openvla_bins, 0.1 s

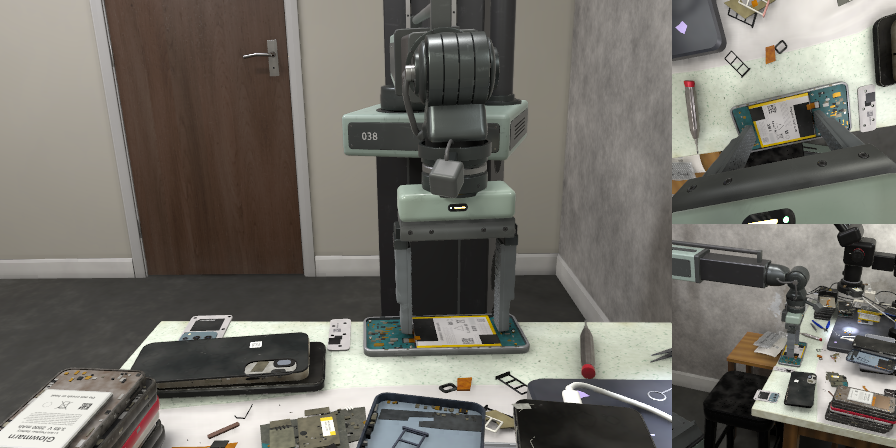R 126 101 613, 6 95 29, -100 4 6, 89. Camera 303, -5 -95 -29

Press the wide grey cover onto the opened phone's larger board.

128 128 128 128 128 128 230
